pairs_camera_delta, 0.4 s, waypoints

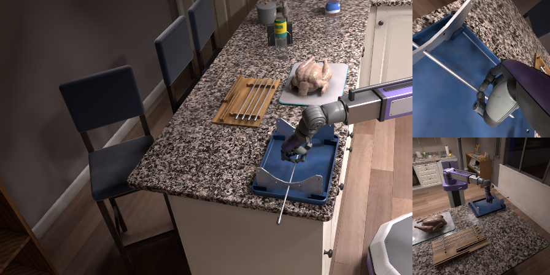R 340 96 1513, 38 74 56, -86 6 51, 0, tips 18 38 104, 20 52 102, 7 32 73, -8 29 66, -17 31 58. Base. Camera 1072, -16 -79 -59

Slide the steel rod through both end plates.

position x=+24 y=-30 z=+48 rotation rx=-4.2 ry=-0.5 rz=+1.7 grip=+1 thumb thumb_x=+0 thumb_y=+3 thumb_z=-2 index index_x=+0 index_y=-3 index_z=-3 middle middle_x=+0 middle_y=+0 middle_z=+0 ring ring_x=+0 ring_y=+0 ring_z=-2 little little_x=+1 little_y=+0 little_z=+1 | base forward=+0 left=+0 turn_left=+0.0
